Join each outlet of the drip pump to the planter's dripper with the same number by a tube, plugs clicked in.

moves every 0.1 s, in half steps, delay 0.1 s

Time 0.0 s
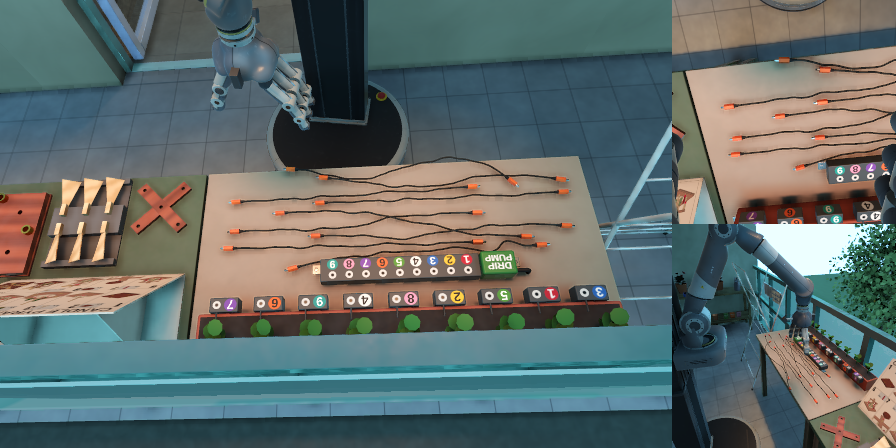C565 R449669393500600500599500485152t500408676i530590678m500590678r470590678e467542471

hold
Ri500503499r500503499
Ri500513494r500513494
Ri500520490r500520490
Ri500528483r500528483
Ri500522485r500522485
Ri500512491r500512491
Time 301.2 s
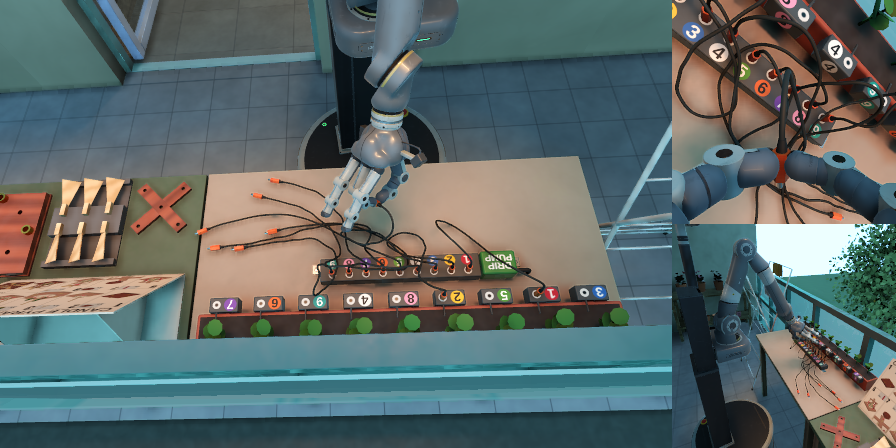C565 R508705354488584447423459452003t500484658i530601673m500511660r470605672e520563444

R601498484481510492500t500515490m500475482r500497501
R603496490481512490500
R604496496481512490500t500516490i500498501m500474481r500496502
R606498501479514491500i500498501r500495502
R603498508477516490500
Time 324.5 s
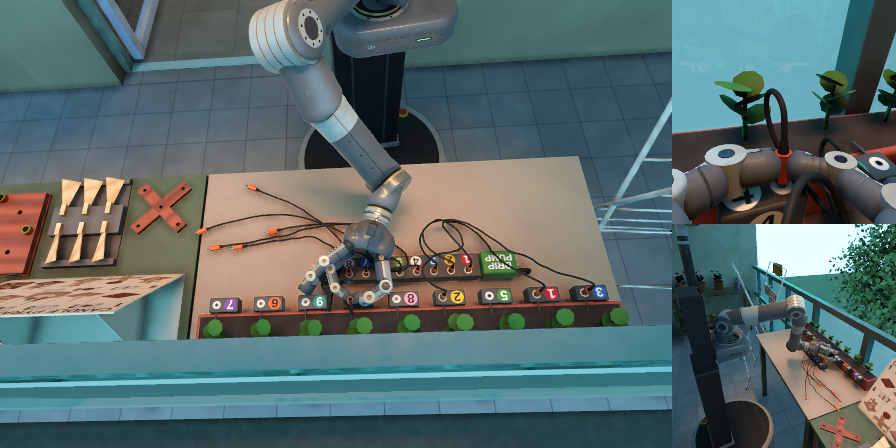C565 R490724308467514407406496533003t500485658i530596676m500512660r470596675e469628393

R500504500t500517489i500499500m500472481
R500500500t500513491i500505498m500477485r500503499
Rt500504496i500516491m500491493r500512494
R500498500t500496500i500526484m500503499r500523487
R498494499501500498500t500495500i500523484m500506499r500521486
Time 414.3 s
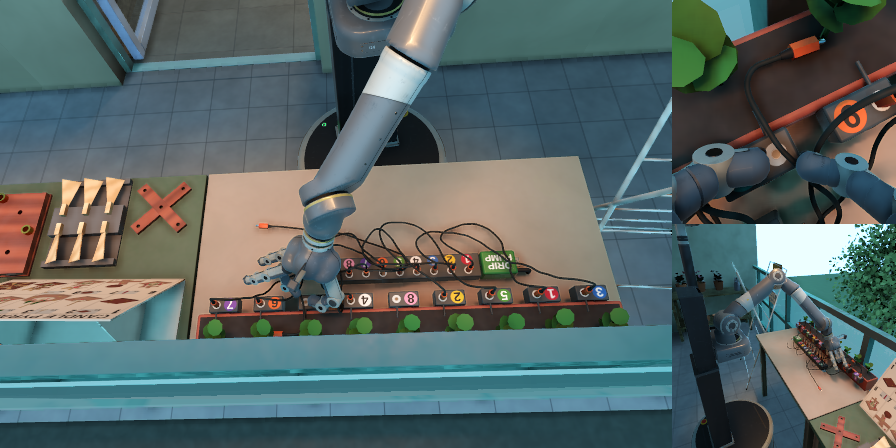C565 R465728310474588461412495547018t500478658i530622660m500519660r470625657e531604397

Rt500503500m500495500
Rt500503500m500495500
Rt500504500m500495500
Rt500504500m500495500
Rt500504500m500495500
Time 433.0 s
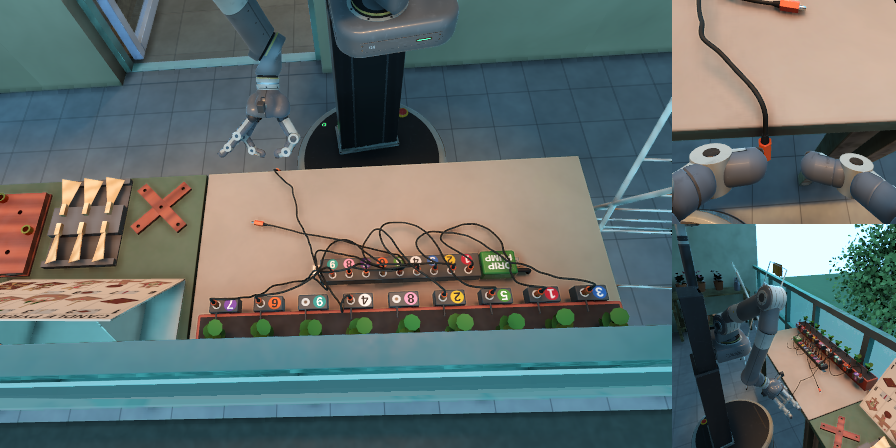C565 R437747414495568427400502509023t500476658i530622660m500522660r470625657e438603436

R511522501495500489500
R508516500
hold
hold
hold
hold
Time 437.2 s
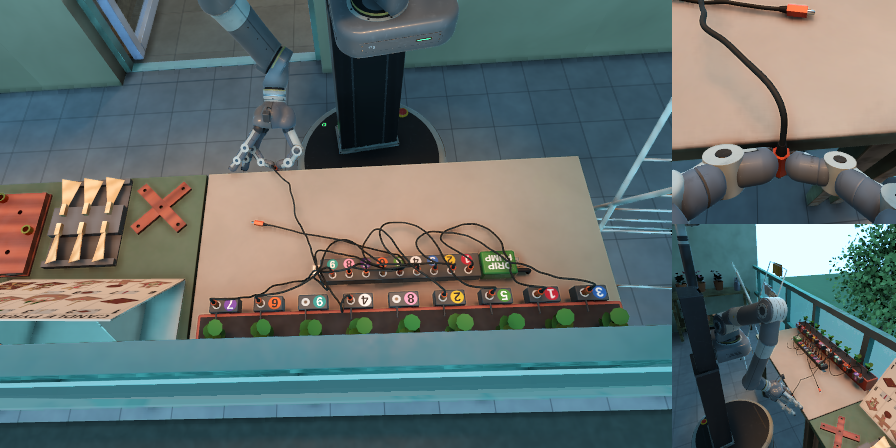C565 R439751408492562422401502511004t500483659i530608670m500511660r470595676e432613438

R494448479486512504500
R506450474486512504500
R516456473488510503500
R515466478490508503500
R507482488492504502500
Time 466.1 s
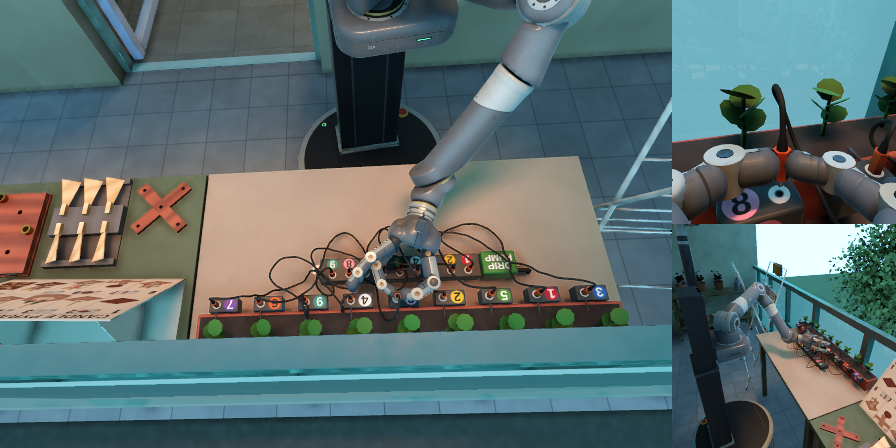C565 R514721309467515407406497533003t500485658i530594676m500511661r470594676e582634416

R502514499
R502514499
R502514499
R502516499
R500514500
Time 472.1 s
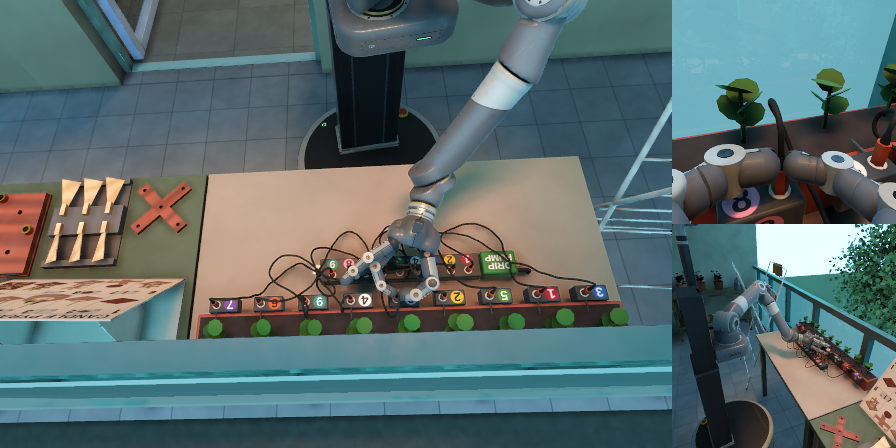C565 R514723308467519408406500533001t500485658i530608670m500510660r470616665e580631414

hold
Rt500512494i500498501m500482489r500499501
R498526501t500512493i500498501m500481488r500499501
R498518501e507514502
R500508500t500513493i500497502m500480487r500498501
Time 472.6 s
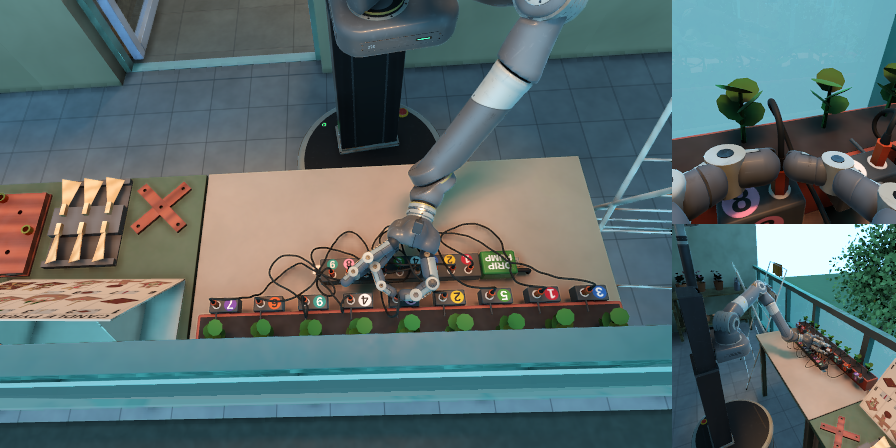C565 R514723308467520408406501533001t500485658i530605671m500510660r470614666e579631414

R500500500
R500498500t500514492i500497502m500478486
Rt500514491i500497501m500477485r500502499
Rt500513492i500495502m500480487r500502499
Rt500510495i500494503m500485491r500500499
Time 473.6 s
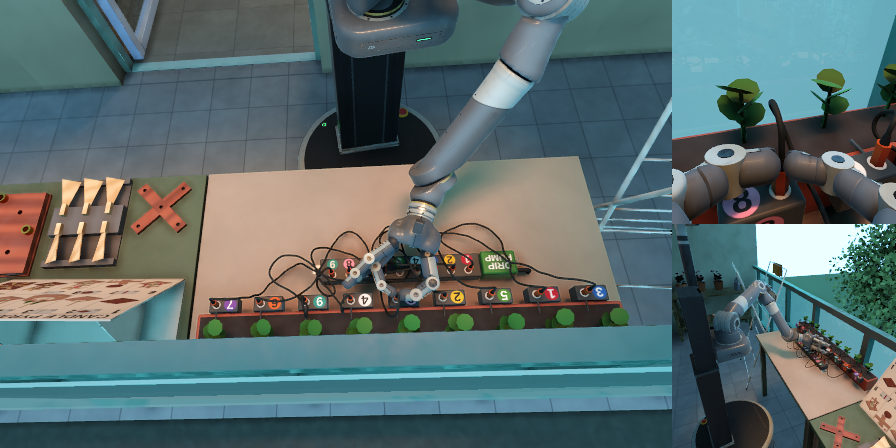C565 R514722309467520408406500534001t500485658i530601674m500510660r470608670e580630415

Rt500490501i500515488m500512501r500511491
R498502501t500492500i500512490m500506501r500508492
Rt500495499m500502500r500509491
Rt500496499i500505496r500510490
Rr500511489
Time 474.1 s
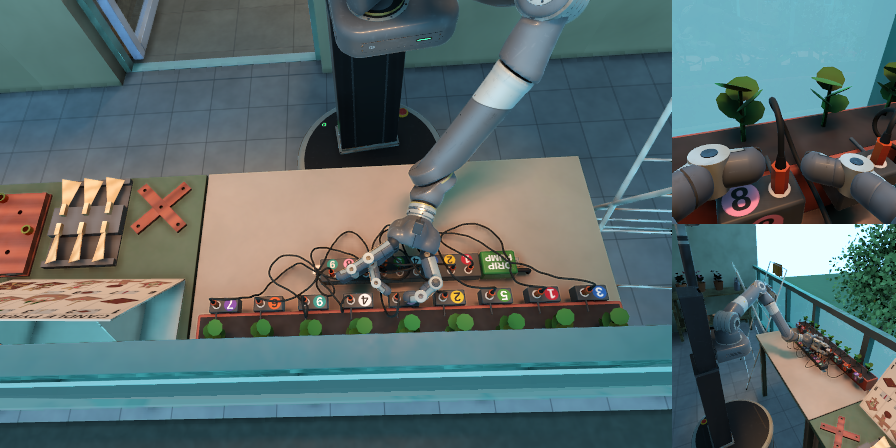C565 R514723309467521408406500534024t500474658i530620662m500522660r470620661e580631415

Rt500499500r500511488
Ri500504496r500512487
R500500500t500501501r500511488
Rr500509489
Rt500501501i500504496r500508490
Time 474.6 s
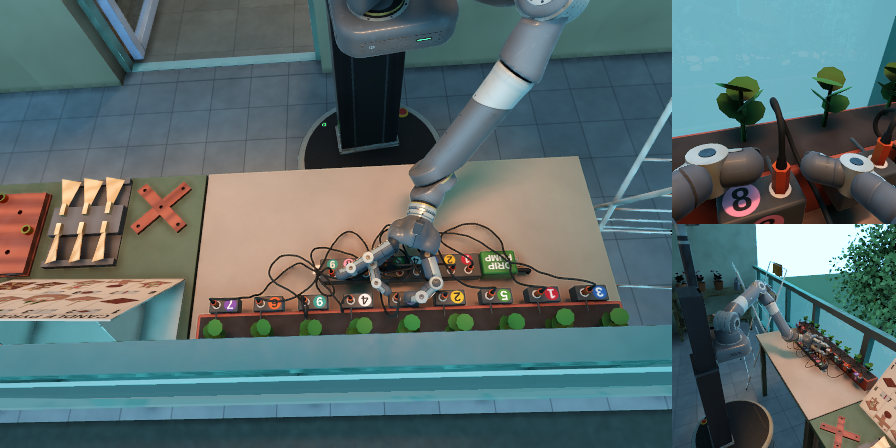C565 R514723308467521408406500534025t500474657i530622660m500522660r470627655e580631415

Rt500501500i500503497r500507491
Rt500495500m500505500r500507490
R499496502t500485501m500513501r500508490
R500490506t500479509m500521514r500508489
R500484508t500462518i500503497m500526518r500508489
R501478512t500459515m500521513r500507490
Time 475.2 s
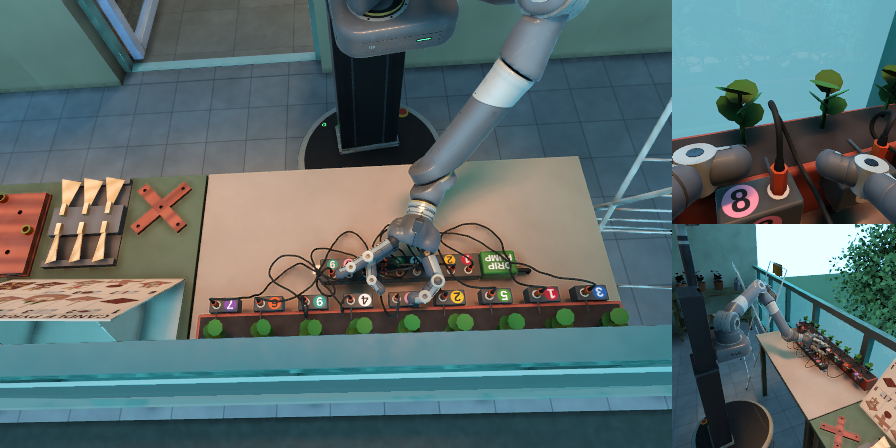C565 R514721309467521408406500534054t500461663i530621661m500538669r470630652e580630415

R504466515t500467508m500515506r500507490
R507452519t500482501i500503497r500505493
R508442525498498501500t500497499r500497503
R510434532496496501500t500510499i500503497m500502500r500495505
R526438545496494501500t500514500i500503497r500496505
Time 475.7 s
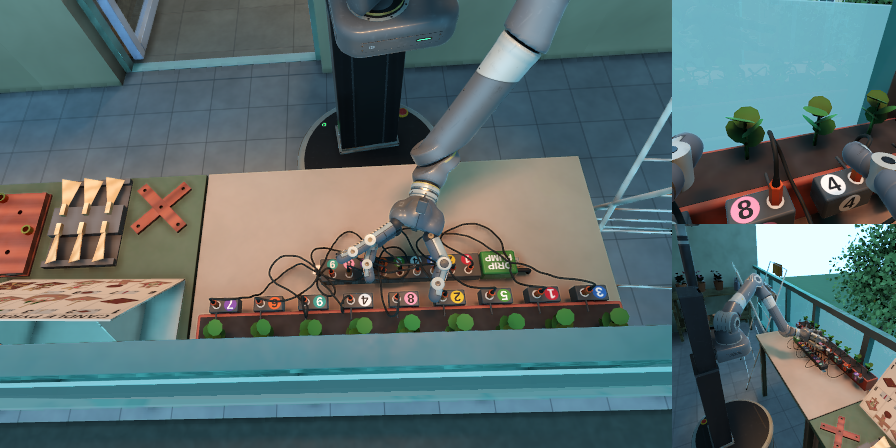C565 R515709315468520407405500532109t500425675i530619662m500558678r470629652e580619420

R540452560496494501500t500512501i500506494r500499501e520458563
R553470569494494502500r500499500
R558488574494494502500r500499501
R562500573494494502500t500502500
R564508570494494502500
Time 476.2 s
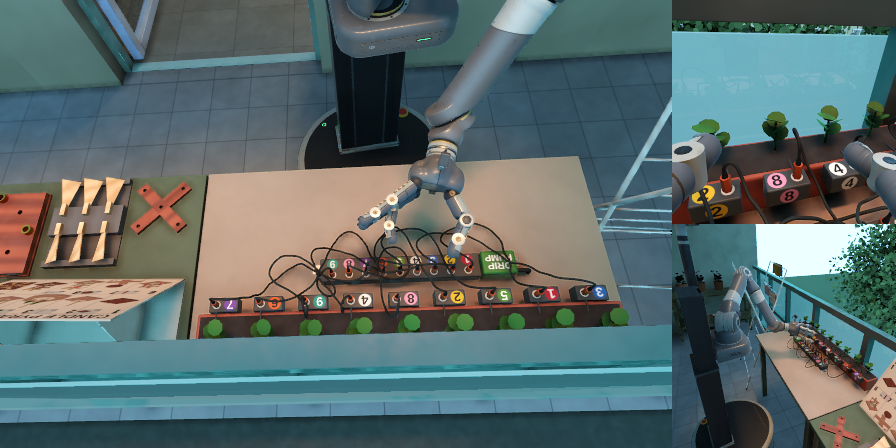C565 R529700333474516405403500526097t500438676i530619662m500559678r470625656e585608437

R565522566494494502500
R563530558494494502500
R555538544494494502500
R545540530496496501500
R533536516498498501500
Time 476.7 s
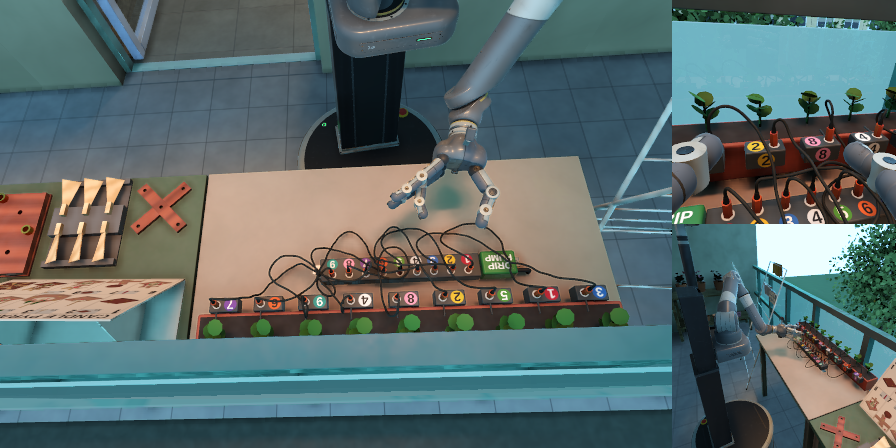C565 R545707348480511403402500520096t500439676i530619662m500559678r470625657e596615454

R523528509498498501500
R516522506
R512516505
R505508503
hold
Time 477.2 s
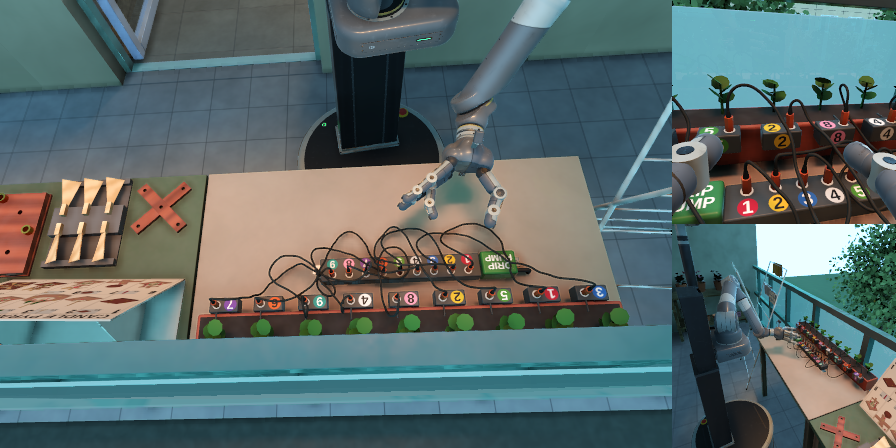C565 R551713351481510402402500519096t500439676i530619662m500559678r470625657e600623457

hold
hold
hold
hold
hold
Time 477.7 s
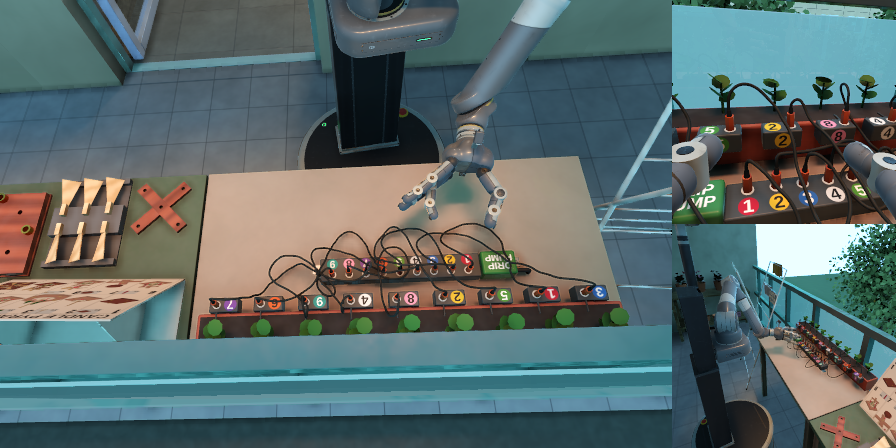C565 R551713351481510402402500519096t500439676i530619662m500559678r470625657e600623457

hold
hold
hold
hold
hold
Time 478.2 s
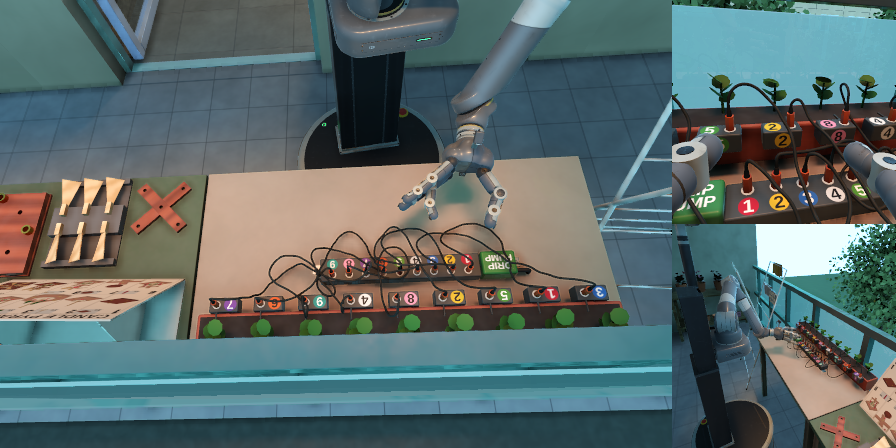C565 R551713351481510402402500519096t500439676i530619662m500559678r470625657e600623457

done
